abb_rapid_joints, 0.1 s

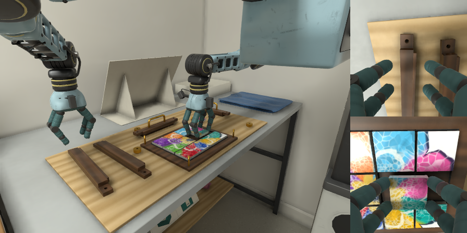R joints 50 27 -86 113 -129 91 -6, 323 -43 44, 0 -3 -100, -1 -100 3, 45, tips 19 -30 131, 19 31 131, -19 31 131, -19 -30 131. L joints 82 52 -103 86 -94 70 -60, 509 300 84, 0 0 -100, -8 -100 0, 40, tips 19 28 131, 19 -28 131, -19 -28 131, -19 28 131. Torso joints 759. Base. Camera -76 490 332, 65 -68 -34, -72 -69 -1
T_ROB_R: MoveAbsJ [49.9,27.4,-86.0,112.6,-128.6,91.4,-5.7], vmax, fine, tool0;
T_ROB_R: g_MoveTo 44.6;
T_ROB_R: Set_thumb [18.5,-30.2,130.8];
T_ROB_R: Set_index [18.6,30.6,130.9];
T_ROB_R: Set_middle [-18.6,30.5,130.9];
T_ROB_R: Set_ring [-18.6,-30.2,130.6];
T_ROB_L: MoveAbsJ [81.5,52.5,-103.3,85.8,-94.3,69.6,-60.1], vmax, fine, tool0;
T_ROB_L: g_MoveTo 39.8;
T_ROB_L: Set_thumb [18.5,27.7,130.9];
T_ROB_L: Set_index [18.6,-28.3,131.4];
T_ROB_L: Set_middle [-18.6,-28.3,131.2];
T_ROB_L: Set_ring [-18.6,27.9,131.2];
Set_torso [759.1];
Set_base [0.0,0.0,0.0];

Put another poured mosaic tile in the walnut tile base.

T_ROB_R: MoveAbsJ [50.1,25.2,-87.2,110.2,-129.4,92.9,-5.2], vmax, fine, tool0;
T_ROB_R: g_MoveTo 29.4;
T_ROB_R: Set_thumb [18.5,-21.7,128.8];
T_ROB_R: Set_index [18.6,15.0,126.9];
T_ROB_R: Set_middle [-18.6,16.0,127.4];
T_ROB_R: Set_ring [-18.6,-15.7,127.6];
T_ROB_L: g_MoveTo 39.4;
T_ROB_L: Set_thumb [18.5,28.6,130.9];
T_ROB_L: Set_index [18.6,-27.6,130.6];
T_ROB_L: Set_middle [-18.6,-28.5,131.6];
T_ROB_L: Set_ring [-18.6,28.2,131.6];
Set_base [-0.1,-0.1,0.0];
